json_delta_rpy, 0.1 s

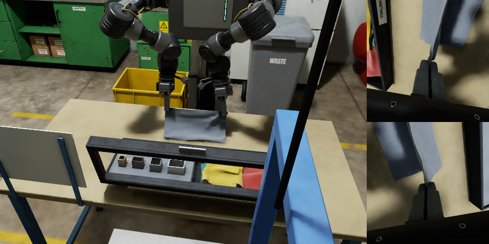R 400 -144 121, 31 2 -95, 95 -3 31, 2. L 405 108 121, 31 20 -93, -95 8 -30, 2. Base. Camera 1513 84 884, -80 -11 -60, -14 99 0

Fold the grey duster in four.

{"right": {"position": {"x": 7.6, "y": 0.0, "z": 6.0}, "rotation": {"roll": -0.1, "pitch": 2.0, "yaw": 0.5}, "grip": 0.00}, "left": {"position": {"x": 7.6, "y": 0.4, "z": 5.9}, "rotation": {"roll": 0.3, "pitch": 1.4, "yaw": 0.7}, "grip": 0.00}}
